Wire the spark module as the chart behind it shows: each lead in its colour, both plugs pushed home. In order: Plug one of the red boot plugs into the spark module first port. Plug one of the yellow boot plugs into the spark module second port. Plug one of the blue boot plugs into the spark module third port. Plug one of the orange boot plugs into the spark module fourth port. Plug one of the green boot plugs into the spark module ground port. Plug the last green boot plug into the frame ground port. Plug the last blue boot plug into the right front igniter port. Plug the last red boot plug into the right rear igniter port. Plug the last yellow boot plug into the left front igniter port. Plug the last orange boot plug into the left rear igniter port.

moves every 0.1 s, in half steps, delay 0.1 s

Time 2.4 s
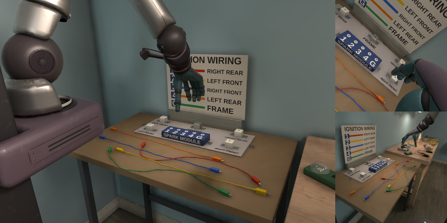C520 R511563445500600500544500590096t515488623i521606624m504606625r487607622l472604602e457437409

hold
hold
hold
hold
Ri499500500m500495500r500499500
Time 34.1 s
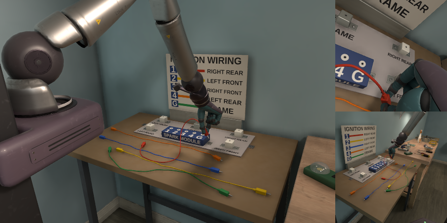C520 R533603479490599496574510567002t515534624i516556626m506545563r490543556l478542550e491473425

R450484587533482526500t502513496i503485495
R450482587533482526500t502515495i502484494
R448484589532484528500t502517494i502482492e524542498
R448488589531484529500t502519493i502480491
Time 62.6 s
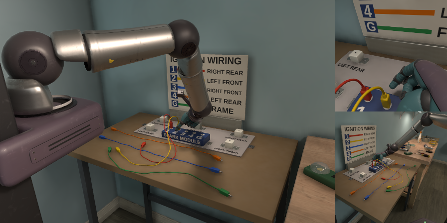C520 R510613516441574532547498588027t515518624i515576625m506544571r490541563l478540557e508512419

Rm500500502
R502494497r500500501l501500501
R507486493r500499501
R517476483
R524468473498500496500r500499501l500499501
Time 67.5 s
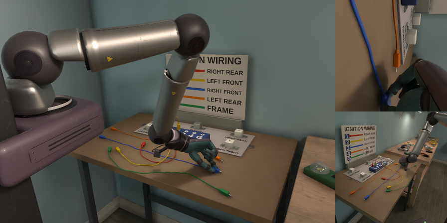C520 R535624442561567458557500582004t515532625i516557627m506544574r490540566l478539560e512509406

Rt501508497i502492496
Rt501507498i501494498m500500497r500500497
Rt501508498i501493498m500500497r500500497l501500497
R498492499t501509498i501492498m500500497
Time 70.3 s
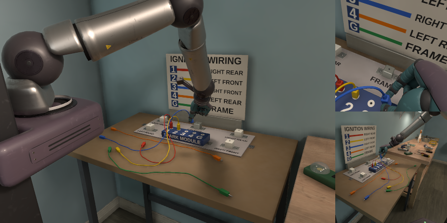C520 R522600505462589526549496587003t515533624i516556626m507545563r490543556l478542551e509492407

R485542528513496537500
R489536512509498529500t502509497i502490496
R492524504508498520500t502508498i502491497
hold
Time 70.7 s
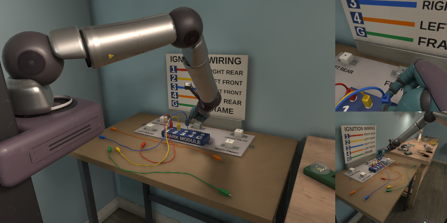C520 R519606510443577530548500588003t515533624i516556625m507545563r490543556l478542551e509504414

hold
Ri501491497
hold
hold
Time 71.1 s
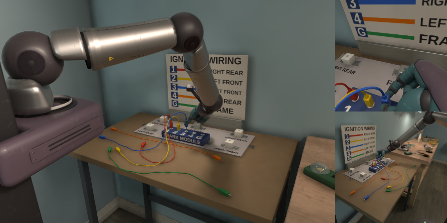C520 R519607510441574531547500588003t515532624i517556626m507545563r490543556l478542551e510508414

R498500499
R496502499497500500500
R496506499496500502500
R496506499
R498506499
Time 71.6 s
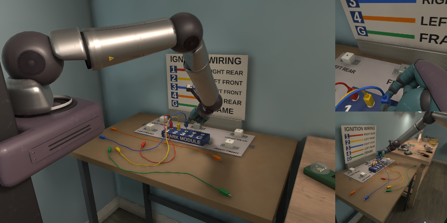C520 R518607510441575530547502588003t515532624i516556625m507545563r490543556l478542551e509508415

R498506499
R498508499
R498508499
R498508499
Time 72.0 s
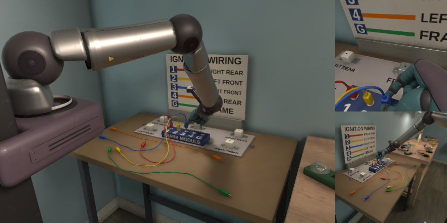C520 R518609510440574530547502588003t515532624i516556625m507545563r490543556l478542551e509509415

R498508499
R497508498
Rt501510497
Rt501512496i502489496
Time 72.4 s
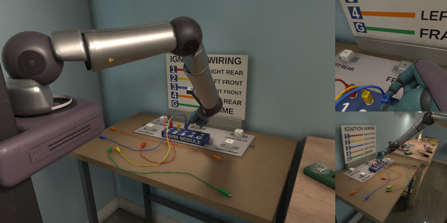C520 R519610511440574530547502588003t516532624i517556625m507545563r490543556l478542551e509510415

R498498499t501515495i502486495
hold
hold
Ri502485494
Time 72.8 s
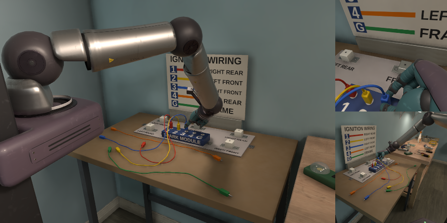C520 R519610511440574530547502588002t516533624i517556626m507545563r490543556l478542551e509510415

hold
hold
R495498496504500498500t501513496i502487495
R496498495508500496500t501516495i503484494
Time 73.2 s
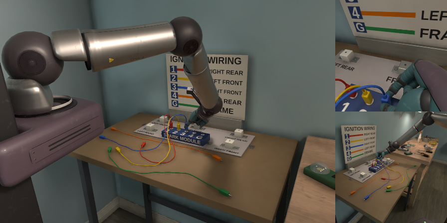C520 R519610511440574530547502588002t516533624i516556625m507545563r490543556l478542551e509510415

R496502495t501517494i503483493
R498506496t502519493i504481492
R497510498t502517494i503482493
R497512498t502520493i501478490
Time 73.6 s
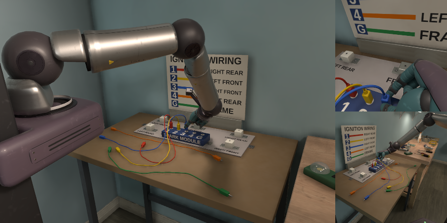C520 R518610510442574533547498588002t516534624i519556626m507545563r490543556l478542551e510511413

R497512500t502523491i496475487
R496518499t504526489i502471484
R494520498t505530486i505468482
R494520495t505534483i507466480
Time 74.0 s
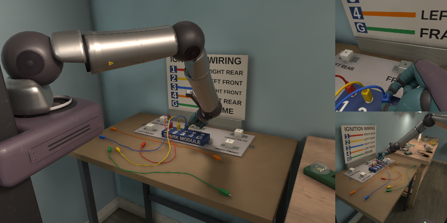C520 R518612510442574533547498588001t516534624i517556625m507545563r490543556l478542551e510513413

R494524495t504536482i507465479
R492526494
R492526494i507465478
hold
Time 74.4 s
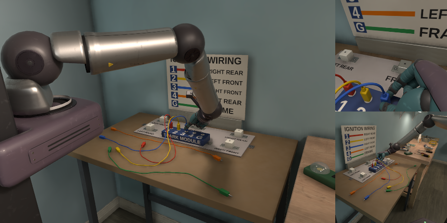C520 R519613510442574534548498588001t518534624i517555625m507545563r490543556l478542551e510514413

hold
hold
R494510495
R494504495
R494498498
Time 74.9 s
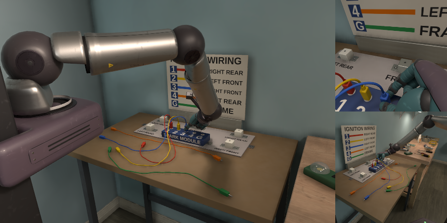C520 R518614510442574534548498588001t518534624i517555625m507545563r490543556l478542551e510515413

R494494498
hold
R495496496
hold
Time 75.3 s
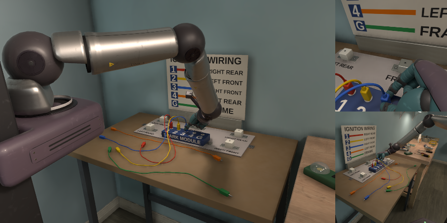C520 R518613510442575533548498588001t517534624i517555625m507545563r490543556l478542551e510514413

hold
R498498499500500500500
hold
hold
hold
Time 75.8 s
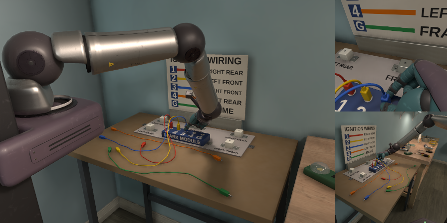C520 R518613510442575533548498588001t516534624i517555625m507545563r490543556l478542551e510514412

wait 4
Rt503526489i505474487
Rt501508498i501492497
Rt500499500i500501500
Rt500497500i500503500
Rt500495500i500506500m500500501
Rt499483499i499519499m500500502r500499502l500500503
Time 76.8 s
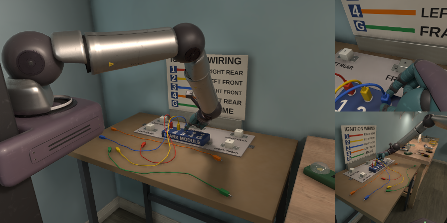C520 R518613510442574533548498588005t516531624i516559626m507545563r490543556l478542551e510514413

Rt499486500m500499507r500498506l501498505
Rt499491500i499512500m500499504r500499505l501497505
Ri500503500m500499508r501497504l501498505
Rr500498503l500500503
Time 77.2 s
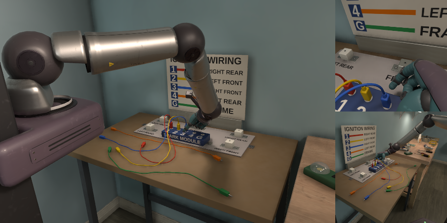C520 R518613510442574533548498588027t515518624i515576625m507544568r490541561l479540556e510514413

Ri500499500m499500505r500499503l500500502
Rr500500502l500500502
Rm500500501
R501494496m500500501r500501502
R503488492
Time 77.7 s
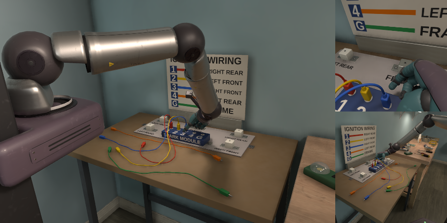C520 R518613510442574533548498588026t515518624i515575625m506544574r490539565l478539559e510514413

R511480488500500497500
R516474484497500493500
R522468479493504485500
R523466475486508478500
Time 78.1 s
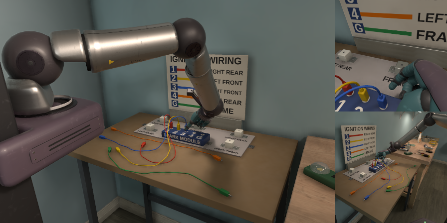C520 R521610508444576532548498588026t515518624i515575625m506544574r490540566l478539560e511511412

R522470466481512469500
R518478461477514464500
R513488455474514461500
R510494453474514461500
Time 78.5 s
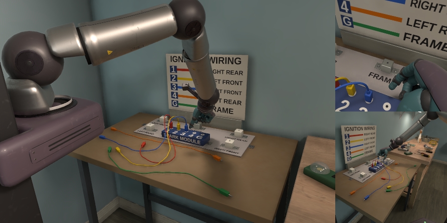C520 R525606502462588526554498584026t515518624i515575625m506544574r490540566l478539560e510499409

R508496451473514463500
R508494451473514463500
R508492451471514465500
R508492451471514465500
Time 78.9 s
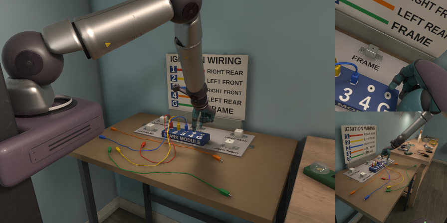C520 R528605493485598513561499579026t515518624i515575625m506544574r490540566l478539560e508489407

R508492451469514465500e463454547
R507496453469514465500e460460555
R508502454467514467500e460472562
R508510454467514467500
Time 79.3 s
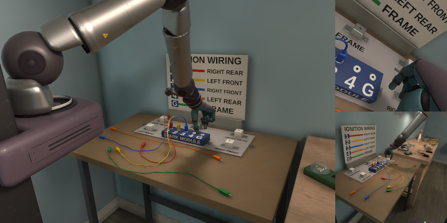C520 R531605484507600495568499574026t515518624i515575625m506544574r490540566l478539560e502481414

R508520459466514468500
R506528460466514468500
R506536465465514470500
R508540469463514469500
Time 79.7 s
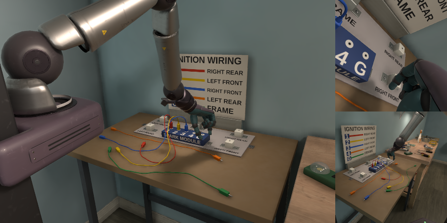C520 R533608476524593474574500568026t515518624i515575625m506544574r490540566l478539560e496481425

R511540471462514470500
R510538473464514471500
R510534475465512473500e479570554
R510528480469512475500e480568545
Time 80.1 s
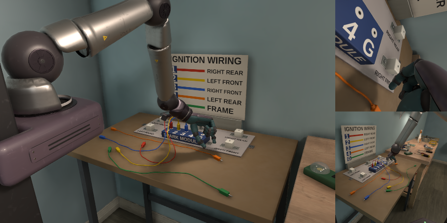C520 R536615470537580452579500561026t515518624i515575625m506544574r490540566l478539560e491490438

R508520486476510482500
R504512491484506488500
R501504496490502493500
hold
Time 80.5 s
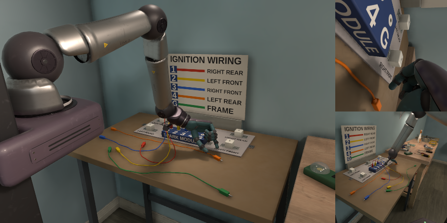C520 R537618468542568439582500557026t515518624i515575625m506544574r490540566l478539560e488500445

hold
R500500497
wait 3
R500500497
R501500498
hold
hold
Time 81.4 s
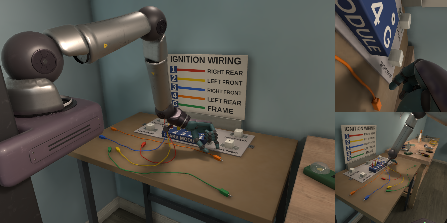C520 R538618468543566439582500557026t515518624i515575625m506544574r490540566l478539560e487501446

hold
R505506489t500504500i500496500
R511514481502502501500
R516524475t500504500i500496500
R517526473t500504500i500496500
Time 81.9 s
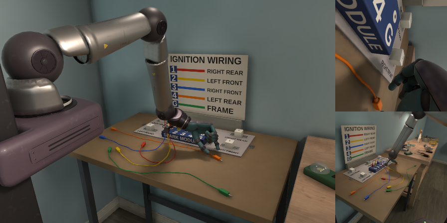C520 R539619466542567439582500557023t515521624i515573625m506544574r490540566l478539560e488502445

R514522478i500496500
R509516484t500503500i500496500
R503508492t500503500i500496500
Rt500503500i500496500
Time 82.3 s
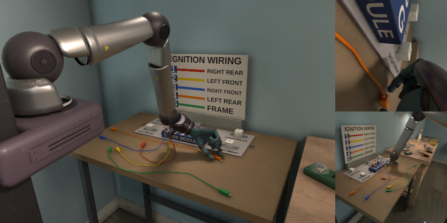C520 R541624463541567438583500556017t515524624i515569625m506544574r490540566l478539560e489505444

Rt500503500i500496500
Rt500504500i500496500
Ri500495500
Rt500504500i500495500
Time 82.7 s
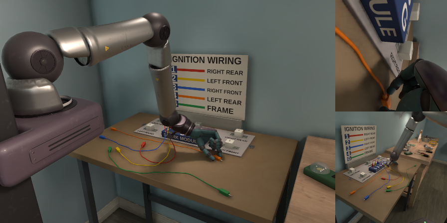C520 R541624462542567439583500556011t516528624i516564625m506544574r490540566l478539560e490505444

Rt499503500i500495500
Rt499504500i500495500
Rt499504500i500495500
Rt500504500
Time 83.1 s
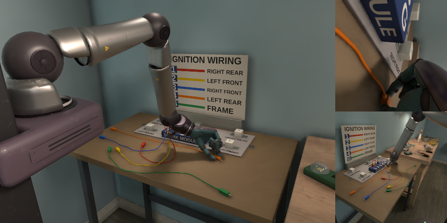C520 R541624462542567439583500556004t515532624i516558626m506544574r490540566l478539560e490505444

Rt501504499i501495498
Rt502510497i502489496m500500497r500500497l501500498
R500494497t502516494i503483493
R498488499t502519493i503482492m500500497r500500497l501500497
